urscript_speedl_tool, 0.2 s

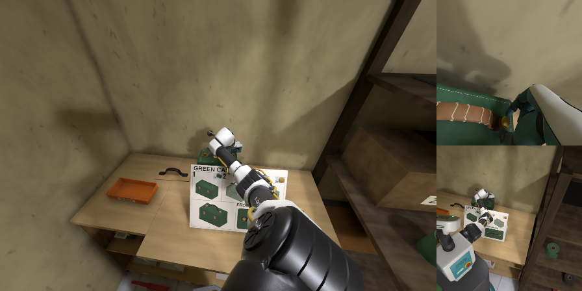R 74 622 731, -1 100 0, 54 0 84, 12, tips 15 28 124, 16 67 125, 7 43 67, -10 42 60, -22 41 55. Base. Head -54 37. Camera 1568, 0 60 80, 100 0 0

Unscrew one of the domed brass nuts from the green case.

speedl(in_tool([0.003, 0.002, 0.002, 0.00, 0.01, 0.93]), a=5)
rq_move(220)
set_thumb([0.001, -0.006, 0.005])
set_index([0.000, 0.000, 0.000])
set_middle([-0.005, 0.006, 0.022])
set_ring([0.000, 0.000, 0.005])
set_little([0.000, -0.005, 0.004])
set_base([0.000, 0.000, 0.00])
set_head([0.00, 0.00])
